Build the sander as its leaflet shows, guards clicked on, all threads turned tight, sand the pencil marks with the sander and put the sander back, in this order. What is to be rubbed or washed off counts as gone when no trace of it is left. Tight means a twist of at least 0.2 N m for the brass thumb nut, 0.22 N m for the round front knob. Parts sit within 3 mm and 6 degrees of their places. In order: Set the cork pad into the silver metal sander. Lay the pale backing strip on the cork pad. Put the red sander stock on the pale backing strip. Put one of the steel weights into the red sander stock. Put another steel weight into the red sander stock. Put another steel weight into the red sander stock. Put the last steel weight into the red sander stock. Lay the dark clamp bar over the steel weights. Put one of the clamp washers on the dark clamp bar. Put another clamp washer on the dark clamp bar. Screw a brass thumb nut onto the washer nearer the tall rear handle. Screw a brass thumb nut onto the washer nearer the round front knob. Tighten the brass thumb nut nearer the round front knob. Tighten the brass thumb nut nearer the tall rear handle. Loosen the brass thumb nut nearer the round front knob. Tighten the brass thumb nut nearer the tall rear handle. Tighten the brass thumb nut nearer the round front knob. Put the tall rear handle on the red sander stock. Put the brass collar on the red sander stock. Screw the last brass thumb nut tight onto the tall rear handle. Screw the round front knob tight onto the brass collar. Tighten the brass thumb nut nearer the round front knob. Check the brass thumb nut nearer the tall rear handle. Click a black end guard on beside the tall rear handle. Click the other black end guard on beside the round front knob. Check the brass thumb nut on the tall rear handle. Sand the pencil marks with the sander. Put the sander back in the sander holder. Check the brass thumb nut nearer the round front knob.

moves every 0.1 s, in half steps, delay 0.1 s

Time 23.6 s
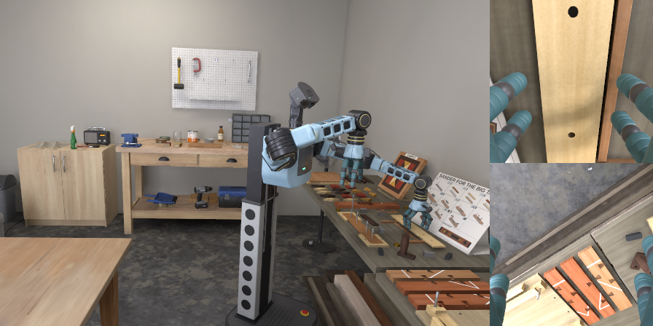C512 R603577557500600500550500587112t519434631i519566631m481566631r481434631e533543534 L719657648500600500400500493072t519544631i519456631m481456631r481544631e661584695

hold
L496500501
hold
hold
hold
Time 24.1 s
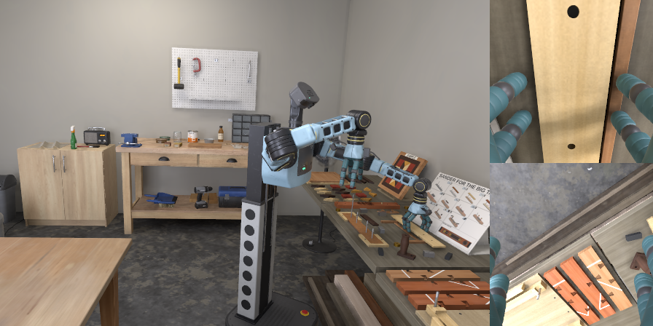C512 R603577557500600500550500587112t519434631i519566631m481566631r481434631e533543534 L719659648500600500400500493072t519544631i519456631m481456631r481544631e661585695

Lt500487500i500512500m500512500r500488500
hold
Lt500488500i500512500m500512500r500488500
Lt500499500i500507500m500512500r500488500
Lt500495500i500508499m500508499r500493499
Lt500484497i500524495m500524495r500477495
Lt500473493i500538487m500537487r500463487
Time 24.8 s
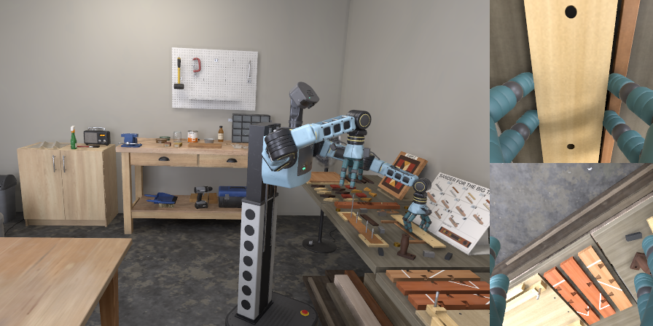C512 R603577557500600500550500587112t519434631i519566631m481566631r481434631e533543534 L719659648500600500400500493051t519533631i519465631m481466631r481533631e661585695

Lt500471491i500542484m500541484r500459484
Lm500541484
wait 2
L499490502
L499480502
L499466502e506480507
L495458497
L479454474
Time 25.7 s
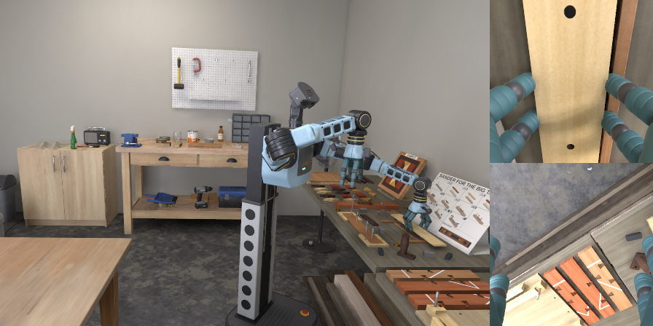C512 R603577557500600500550500587112t519434631i519566631m481566631r481434631e533543534 L719656648500600500400500493051t519533631i519465631m481466631r481533631e662582697

L460456446
L439456418
L426452401
L417450391
L417450391e495478446
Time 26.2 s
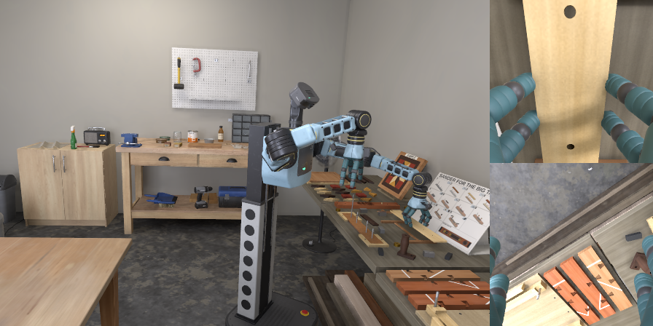C512 R603577557500600500550500587112t519434631i519566631m481566631r481434631e533543535 L710647635501600500400501493051t519533631i519465631m481466631r481533631e662579693

L427456405
L442466424
L464478453
hold
hold
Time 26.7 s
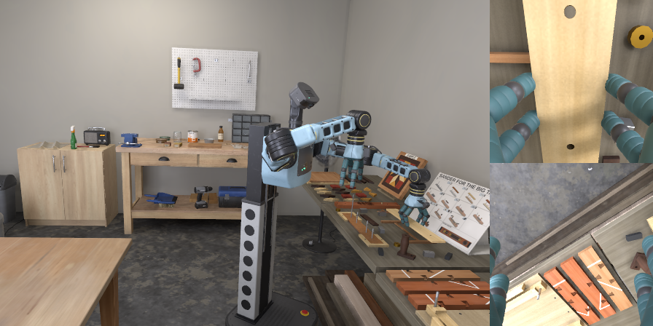C512 R603577556500600500550500587112t519434631i519566631m481566631r481434631e533543535 L698640618500600500400500493051t519533631i519465631m481466631r481533631e661577685

hold
hold
B499502504
B495509517
B489519535
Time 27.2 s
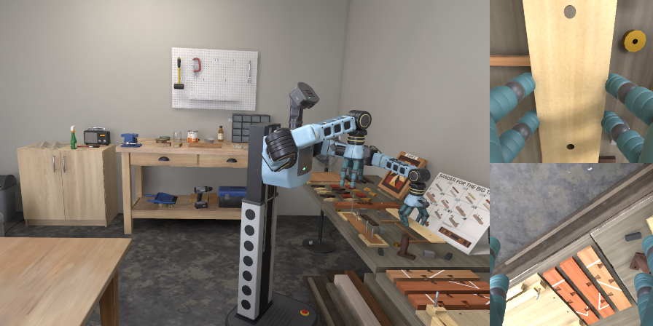C512 R605577558500600501548499588112t519434631i519566631m481566631r481434631e535543536 L698640621500600501400500491051t519533631i519465631m481466631r481533631e661576689

B484527552
B481532562
B480533565
L496498499 B481531561
B484526551
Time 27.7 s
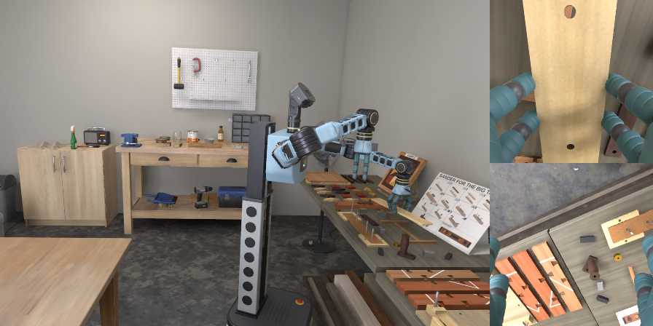C512 R624576592500600500529500596112t519434631i519566631m481566631r481434631e560543553 L702640673500600500405500470051t519533631i519465631m481466631r481533631e651576729

B489518536
B495509517
hold
hold
hold
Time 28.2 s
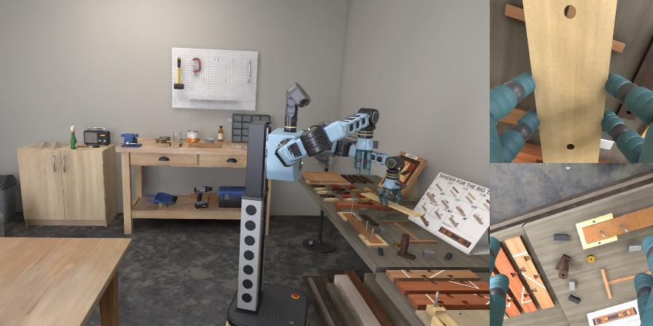C512 R628577601500600500523500597112t519434631i519566631m481566631r481434631e567543560 L701640687500600500407500464051t519533631i519465631m481466631r481533631e646577741

hold
hold
hold
hold
hold
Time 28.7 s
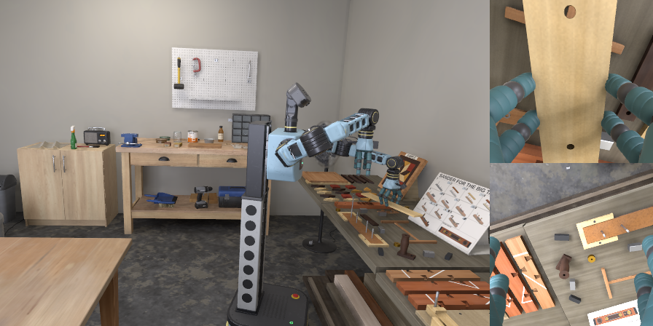C512 R628576601500600500523500597112t519434631i519566631m481566631r481434631e567543560 L700640687500600500407500464051t519533631i519465631m481466631r481533631e646577741

L484490477500508500500
L470480452500514500500
L452470421500522500500
L441464401500526500500
L436460390500526500500
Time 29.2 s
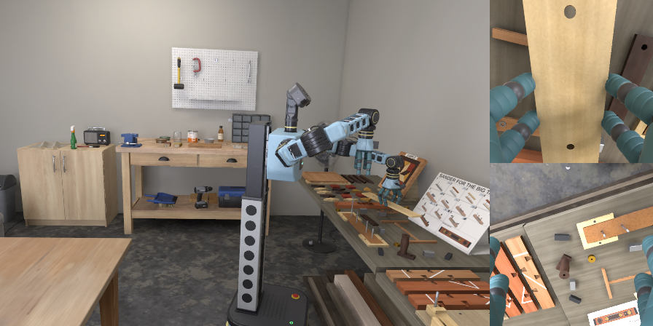C512 R628577601500600500523500597112t519434631i519566631m481566631r481434631e567543560 L695637677500600500404500473051t519533631i519465631m481466631r481533631e646576737

L435458386500526500500
L433458387500522500500e492482419
L433458387498520500500e488476418
L433458389498516500500
L437460394498514500500
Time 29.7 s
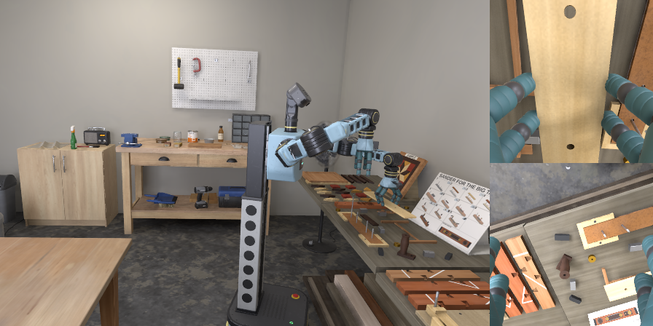C512 R628577601500600500523500597112t519434631i519566631m481566631r481434631e567543560 L682629654500600500401500488051t519533631i519465631m481466631r481533631e645572722

L445466411
L456474431
L471484458
L485490481500502498500
hold
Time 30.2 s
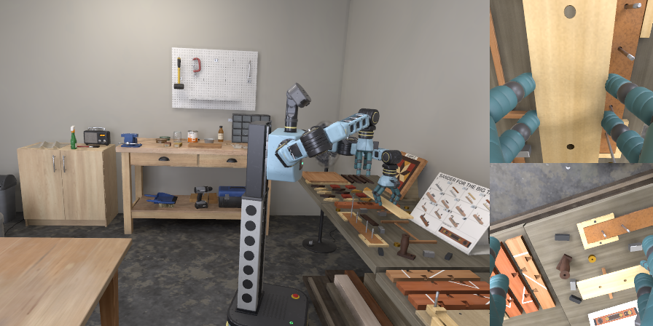C512 R628577601500600500523500597112t519434631i519566631m481566631r481434631e567543560 L674624641500600500400500492051t519533631i519465631m481466631r481533631e641570710

hold
L499498502
hold
L486498510
L465500523
L445500536
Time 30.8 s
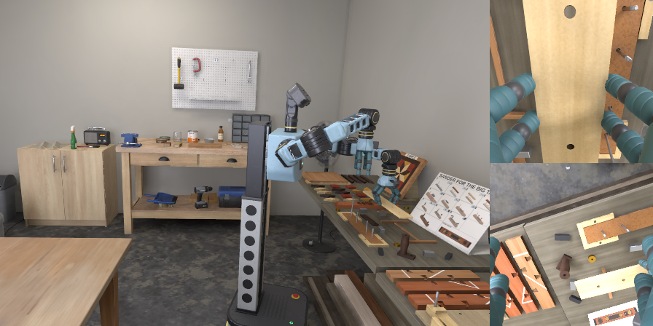C512 R628577601500600500523500597112t519434631i519566631m481566631r481434631e567543560 L673624641501600500400501493051t519533631i519465631m481466631r481533631e642570712

L431500544499502502500
L425500547e518506566
L423500548e514504565
L427502545e511500553
L434506541
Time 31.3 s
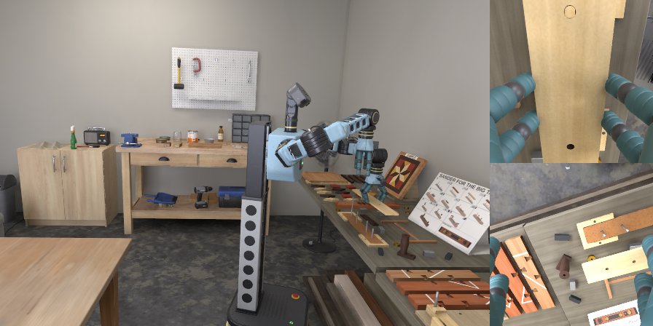C512 R628577601500600500523500597112t519434631i519566631m481566631r481434631e567543560 L659624650501600499400501494051t519533631i519465631m481466631r481533631e646571726

L448506533
L468504522
hold
hold
hold
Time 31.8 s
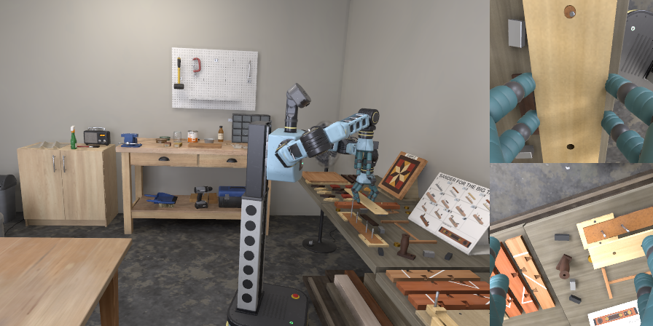C512 R628577601500600500523500597112t519434631i519566631m481566631r481434631e567544560 L653625654500600500400500493051t519533631i519465631m481466631r481533631e646572730

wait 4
L497498505
hold
hold
L499498502
hold
hold
L499500502
L499504502500502498500
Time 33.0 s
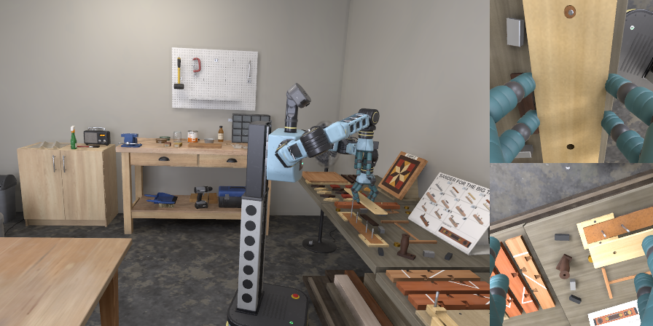C512 R628577601500600500523500597112t519434631i519566631m481566631r481434631e567544560 L653625654500600500400500493051t519533631i519465631m481466631r481533631e646572730

L499510502
L499512502
L499512502
L499512502
L499510502
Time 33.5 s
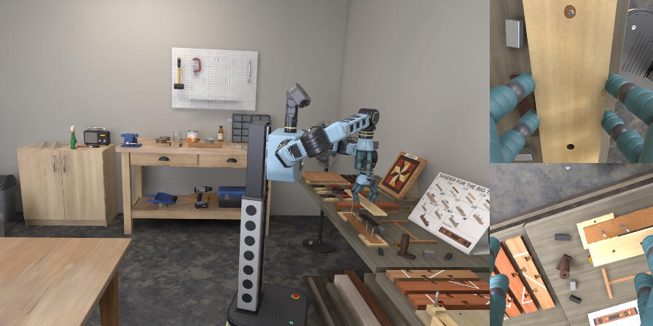C512 R628577601500600500523500597112t519434631i519566631m481566631r481434631e567544560 L653628654500600500400500494051t519533631i519465631m481466631r481533631e646573730

hold
hold
hold
hold
L499520502
L499540502
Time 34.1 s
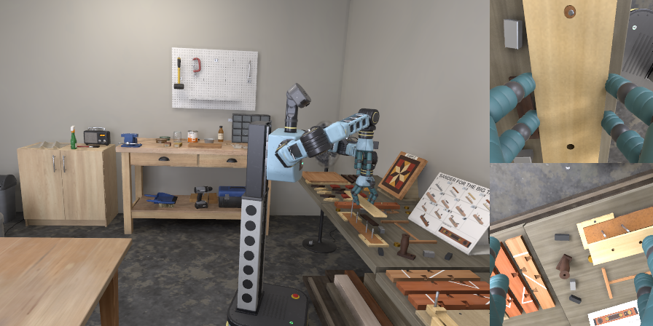C512 R628577601500600500523500597112t519434631i519566631m481566631r481434631e567544560 L653629654500600500400500494051t519533631i519465631m481466631r481533631e646573730

L499560502
L499564502502498500500
L499562502
L499554502
L499536502
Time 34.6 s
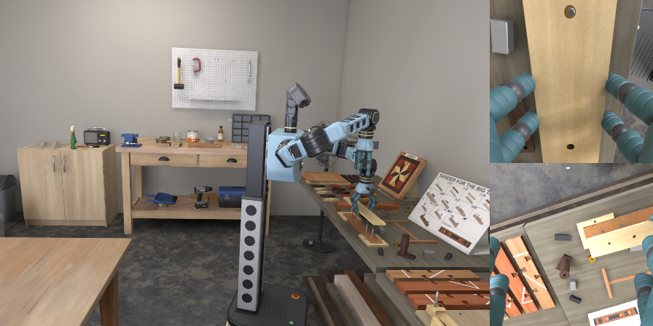C512 R628577601500600500523500597112t519434631i519566631m481566631r481434631e567544560 L653640654500600501400500494051t519533631i519465631m481466631r481533631e645579729

hold
L499506502
hold
hold
hold
